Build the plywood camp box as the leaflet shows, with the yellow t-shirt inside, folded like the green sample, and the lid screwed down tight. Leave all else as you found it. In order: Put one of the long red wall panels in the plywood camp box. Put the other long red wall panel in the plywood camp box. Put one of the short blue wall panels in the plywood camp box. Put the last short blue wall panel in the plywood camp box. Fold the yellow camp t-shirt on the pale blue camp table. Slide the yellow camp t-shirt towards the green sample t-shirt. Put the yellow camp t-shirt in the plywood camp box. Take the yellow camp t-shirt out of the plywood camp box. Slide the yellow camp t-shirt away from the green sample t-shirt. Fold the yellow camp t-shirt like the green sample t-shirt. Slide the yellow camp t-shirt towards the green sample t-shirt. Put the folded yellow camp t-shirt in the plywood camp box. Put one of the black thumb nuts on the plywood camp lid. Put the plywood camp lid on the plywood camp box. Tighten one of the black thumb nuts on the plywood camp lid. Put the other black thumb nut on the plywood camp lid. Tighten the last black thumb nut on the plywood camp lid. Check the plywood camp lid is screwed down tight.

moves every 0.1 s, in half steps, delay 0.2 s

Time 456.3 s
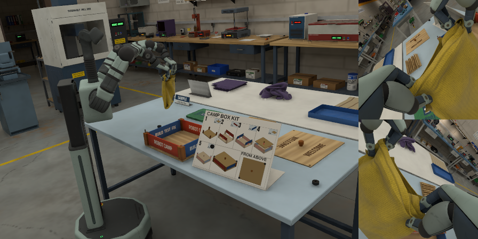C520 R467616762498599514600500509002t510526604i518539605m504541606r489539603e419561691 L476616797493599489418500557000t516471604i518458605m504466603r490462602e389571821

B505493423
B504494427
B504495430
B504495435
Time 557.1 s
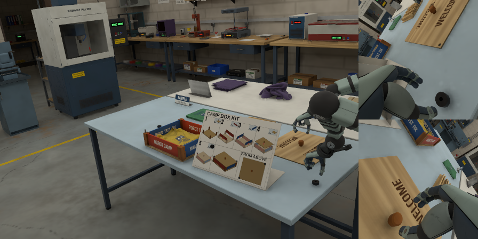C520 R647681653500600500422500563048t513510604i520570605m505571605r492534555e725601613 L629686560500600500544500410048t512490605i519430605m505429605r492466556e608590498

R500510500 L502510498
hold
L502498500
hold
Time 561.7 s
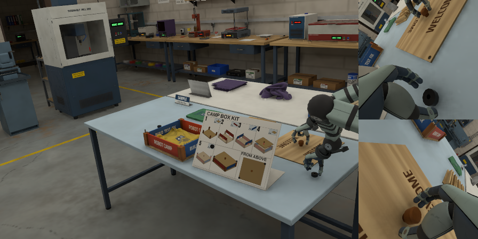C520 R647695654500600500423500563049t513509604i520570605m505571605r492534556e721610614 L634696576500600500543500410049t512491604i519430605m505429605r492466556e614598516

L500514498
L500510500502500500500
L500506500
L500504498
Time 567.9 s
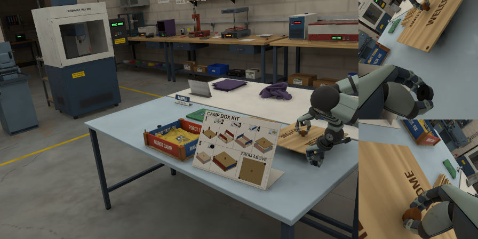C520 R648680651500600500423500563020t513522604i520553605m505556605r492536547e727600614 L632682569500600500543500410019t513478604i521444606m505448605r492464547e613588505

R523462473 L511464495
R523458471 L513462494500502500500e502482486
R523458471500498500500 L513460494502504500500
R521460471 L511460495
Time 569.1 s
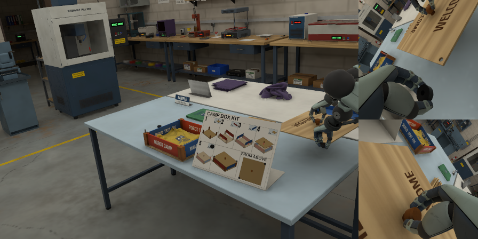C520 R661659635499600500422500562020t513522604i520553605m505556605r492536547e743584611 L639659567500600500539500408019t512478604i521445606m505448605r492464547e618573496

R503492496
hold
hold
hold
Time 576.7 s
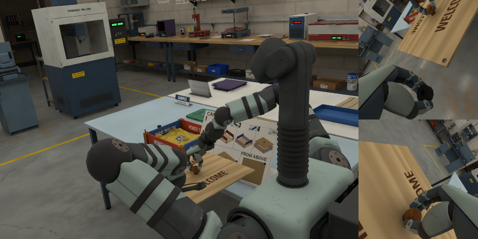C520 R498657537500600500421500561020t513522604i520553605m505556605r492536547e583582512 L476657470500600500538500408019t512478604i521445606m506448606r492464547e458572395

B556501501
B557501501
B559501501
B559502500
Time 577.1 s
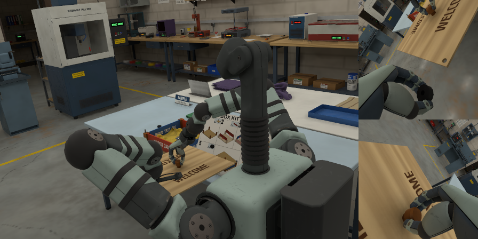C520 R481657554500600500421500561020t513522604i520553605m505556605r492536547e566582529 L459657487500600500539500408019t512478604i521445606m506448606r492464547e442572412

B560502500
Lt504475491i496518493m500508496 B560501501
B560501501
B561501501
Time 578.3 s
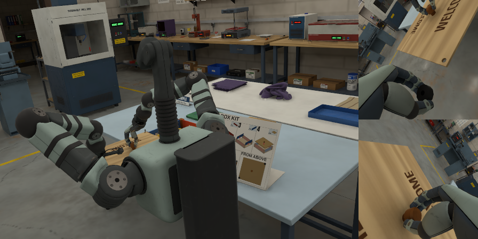C520 R425657610500600500420500560020t513522604i520553605m505556605r492536547e511582585 L404657543500600500539500408020t513478605i518444606m505448605r492464547e387572468

B558501501
B556501500
B556501501
B555501501
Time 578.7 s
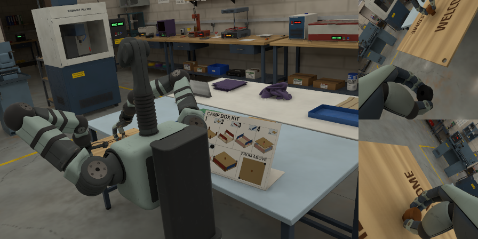C520 R407657628500600500420500560020t513522604i520553605m505556605r492536547e493582604 L386657561500600500539500408020t512478604i518444606m505448605r492464547e369572486

B553501501
B553502500
B552502500
B550501500
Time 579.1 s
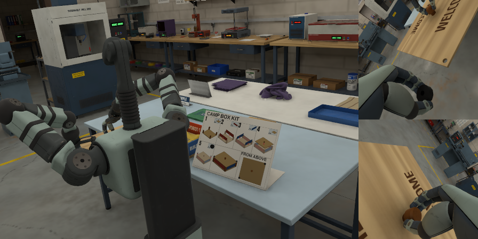C520 R390657645500600500420500560020t513522604i520553605m505556605r492536547e476582621 L369657578500600500540500408020t512478604i518444606m505448605r492464547e352572503

B547501501
B547501501
B545501501
B544501500
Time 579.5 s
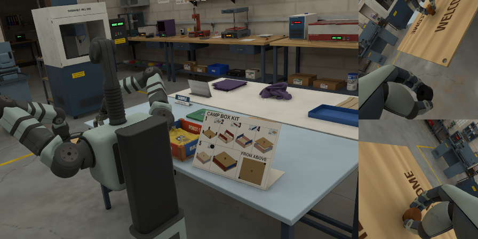C520 R375657660500600500420500560020t513522604i520553605m505556605r492536547e461582636 L354657593500600500540500408020t512478604i518444606m505448605r492464547e337572518

B542501500
B539501500
B536501501
B535501501
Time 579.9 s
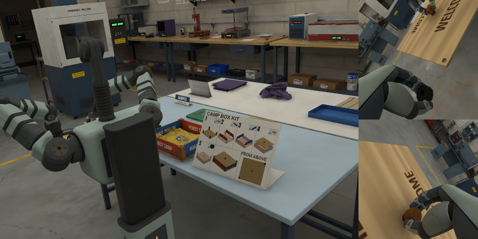C520 R361657674500600500420500560020t513522604i520553605m505556605r492536547e447582650 L341657606500600500540500408020t512478604i518444606m505448605r492464547e323572532

B533501500
B531501500
B528500500
B526500500
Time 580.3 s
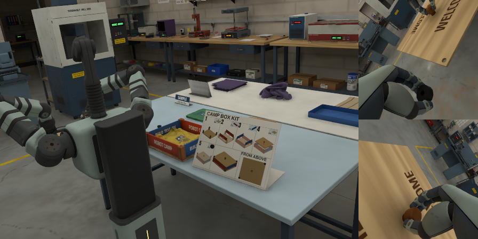C520 R351657684500600500420500560020t513522604i520553605m505556605r492536547e436582661 L330657616500600500540500408020t512478604i518444606m505448605r492464547e313572542

B524501500
B521501501
B519500501
B517500500
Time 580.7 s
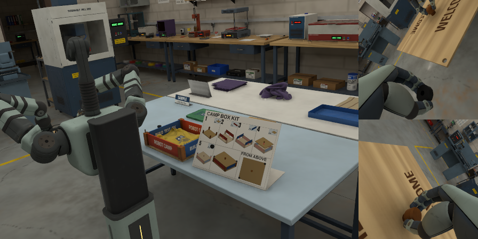C520 R343657692500600500420500560020t513522604i520553605m505556605r492536547e428582669 L323657624500600500540500408020t512478604i518444606m505448605r492464547e304572551

B514500500
B511501500
B509500500
B506500500
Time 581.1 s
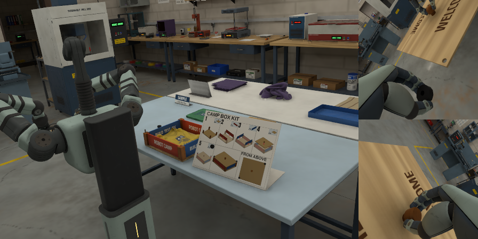C520 R338657697500600500420500560020t513522604i520553605m505556605r492536547e422582675 L318657629500600500540500408020t512478604i518444606m505448605r492464547e299572556

B504500500
hold
hold
hold
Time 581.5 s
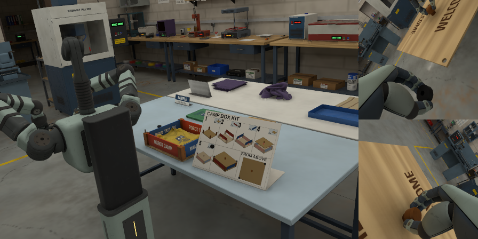C520 R336657698500600500420500560020t513522604i520553605m505556605r492536547e420582677 L316657631500600500540500408020t512478604i518444606m505448605r492464547e297572558

hold
B501501496
B504503489
B506505482
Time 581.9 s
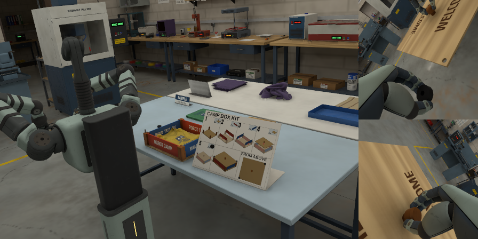C520 R336657698500600500420500560020t513522604i520553605m505556605r492536547e420582677 L316657631500600500540500408020t512478604i518444606m505448605r492464547e297572558

B508507476
B510508471
B512510464
Rt502523492i498489497 B514511458
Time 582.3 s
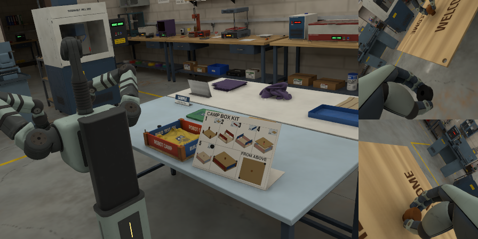C520 R341657703500600500423500564020t513522604i520553605m505556605r492536547e423582676 L316657636500600500534500406020t512478604i518444606m505448605r492464547e294572564

B516513452
B518514447
B519515442
B521516437
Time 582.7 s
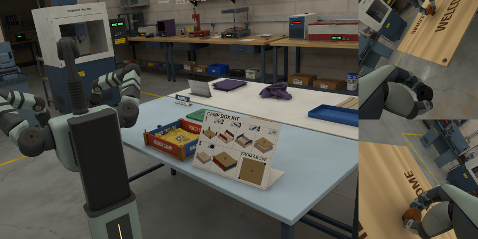C520 R352657711500600500433500574020t513522604i520553606m505556605r492536547e429582674 L319657648500600500522500402020t512478604i518444606m505448605r492464547e287572578

B523517433
B524518429
B525519425
B526520423
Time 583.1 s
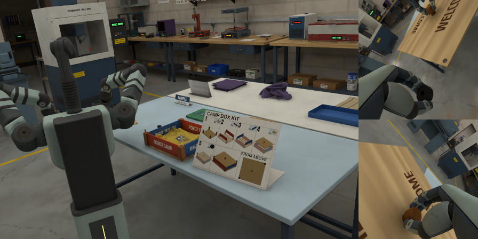C520 R370657720500600500448500586020t513522604i520553606m505556605r492536547e438582669 L325657665500600500502500400020t512478604i518444606m505448605r492464547e281572601

B528520421
B528521419
B528521416
B529521415
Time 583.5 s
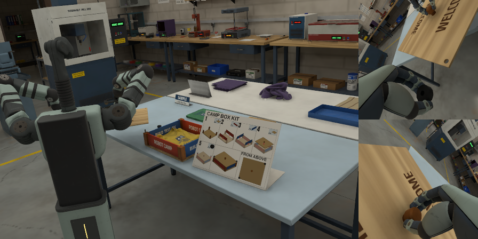C520 R393657726500600500470500595020t513522604i520553606m505556605r492536547e447582661 L337657683500600500479500402020t512478604i518444606m505448605r492464547e279572631

B530521414
Lt502476491m500508496 B529522415
B529522415
B528521417
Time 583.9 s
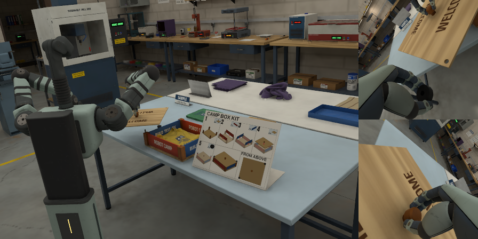C520 R419657726500600500495500600020t513522604i520553606m505556605r492536547e455582650 L354657699500600500455500411020t512478604i518444606m505448605r492464547e285572664

B528521418
B527520420
B526519423
B525519426
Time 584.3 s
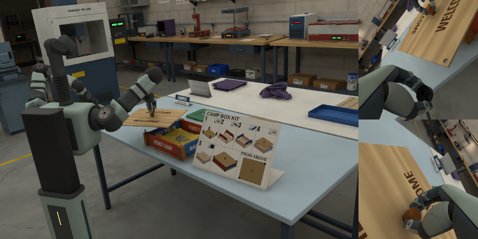C520 R444657720500600500520500598020t513522604i520553606m505556605r492536547e460582637 L374657710500600500434500425020t511478604i519445606m505448605r492464547e299572693

B524519428
B523517433
B522516437
B520515442
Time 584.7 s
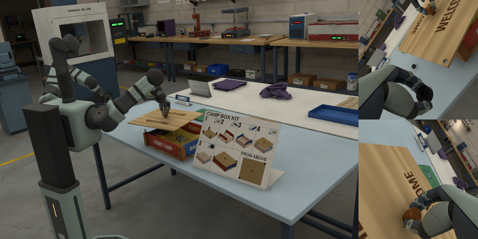C520 R465657710500600500541500591020t513522604i520553606m505556605r492536547e461582624 L394657715500600500419500442020t511478604i519445606m505448605r492464547e317572716

B518514446
B516513452
B514512457
B512510463
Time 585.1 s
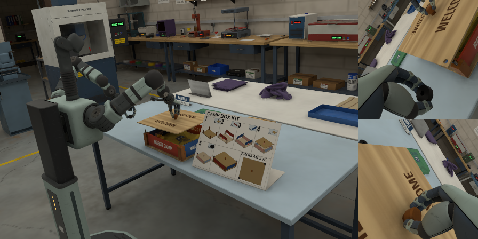C520 R479657699500600500556500583020t513522604i520553606m505556605r492536547e461582615 L410657717500600500410500456020t511478604i519445606m505448605r492464547e335572731

B510508469
B508506476
B506505482
B503503489
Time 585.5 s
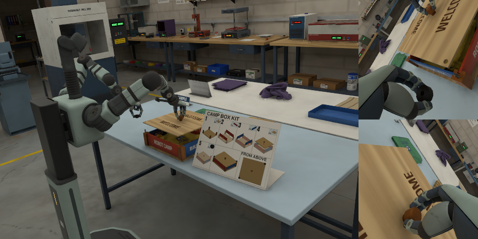C520 R486657691500600500565500576020t513522604i520553606m505556605r492536547e459582609 L420657716500600500406500466020t511478604i519445606m505448605r492464547e348572739

hold
hold
hold
Lt504476492i499517494
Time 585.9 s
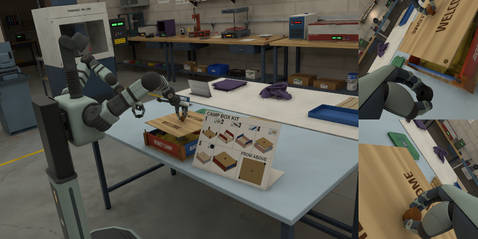C520 R488657689500600500567500574020t513522604i520553606m505556605r492536547e458582607 L422657715500600500405500469020t511478604i519445606m505448605r492464547e352572741

hold
hold
hold
hold
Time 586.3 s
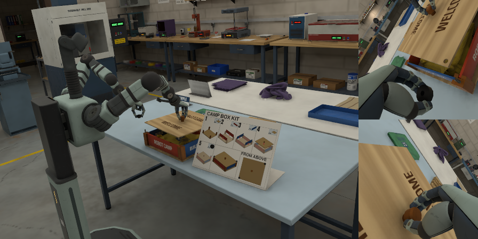C520 R488657688500600500567500574020t513522604i520553606m505556605r492536547e458582607 L422657715500600500405500469019t511478604i520445606m505448605r492464547e352572741

R494498503
R493500507500498500500
R491504511502496500500
R490508515502494500500 Lt505476492
R490508515502494500500
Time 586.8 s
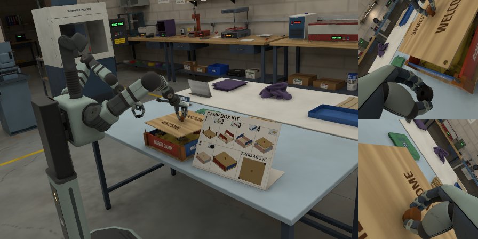C520 R487657689500600500566500575020t513522604i520553606m505556605r492536547e458582608 L422657715500600500405500469019t511478604i520445606m505448605r492464547e352572741

R490508515502494500500
R488508516502494500500
R488508516502494500500
R490508513
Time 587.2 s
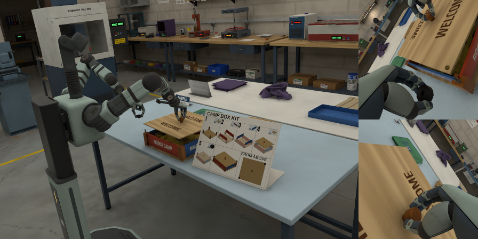C520 R486660693500600502563499577020t513522604i520553606m505556605r492536547e459583610 L422657715500600500405500469019t512478604i520445606m505448605r492464547e352572741

R491512511502496500500
R495516507
R496516502
R496512500
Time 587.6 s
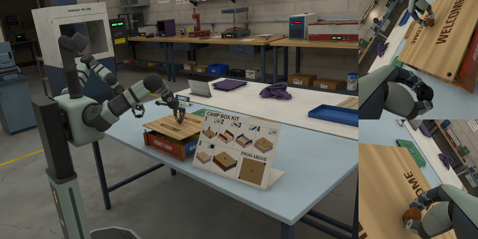C520 R484663696500600503560498580020t513522604i520553606m505556605r492536547e460585612 L422657715500600500405500469019t512478604i520445606m505448605r492464547e352572741

R498508498
R498502498
R498498498
hold
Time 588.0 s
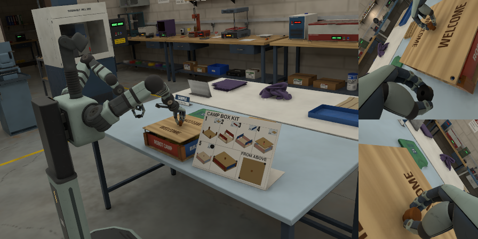C520 R484667696500600503560498580020t513522604i520553606m505556605r492536547e461587613 L422657715500600500405500469019t512478604i520445606m505448605r492464547e352572741

Lt505475491m499508497
hold
hold
R496498498
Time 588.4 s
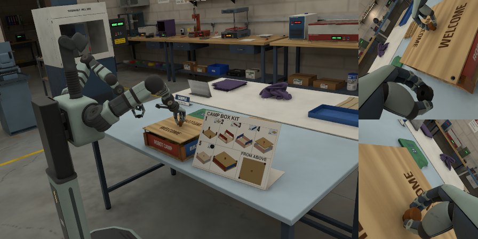C520 R484667696500600503560498580020t513522604i520553606m505556605r492536547e461587613 L422657715500600500405500469019t512478604i520445606m505448605r492464547e352572741

R496502498
hold
R498502500
R498502500
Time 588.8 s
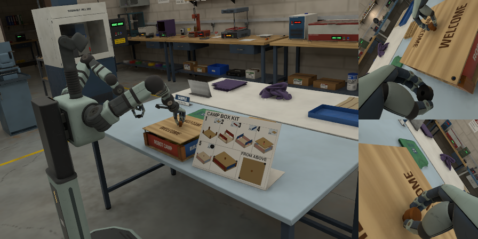C520 R484668696500600503560498580020t513522604i520553606m505556605r492536547e461587613 L422657715500600500405500469019t512478604i520445606m505448605r492464547e352572741

R498502498
R496500498
R496500498
R498500500
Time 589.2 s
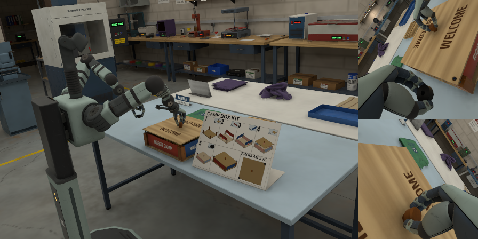C520 R484669696500600503560498580020t513522604i520553606m505556605r492536547e461588614 L422657715500600500405500469019t512478604i520445606m504448605r492464547e352572741

R498502500
R498502498
R498500498
hold
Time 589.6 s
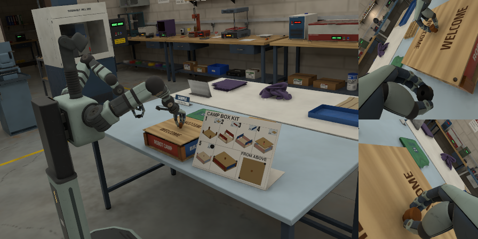C520 R484670696500600503560498580020t513522604i520553606m505556605r492536547e461589614 L422657715500600500405500469019t512478604i520445606m504448605r492464547e352572741

hold
R496498498
R496502498i498488495
R498504498 Li497518493m500507498
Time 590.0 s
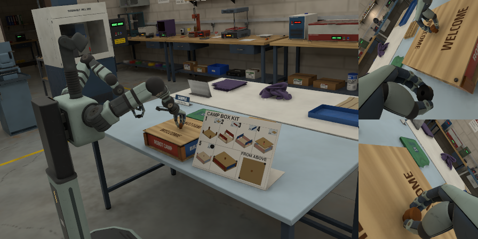C520 R484671696500600503560498580020t513522604i520553606m505556605r492536547e461589614 L422657715500600500405500469019t512478604i520445606m504448605r492464547e352572741

R498502500
R498502500
R498502498500498500500
R498502498
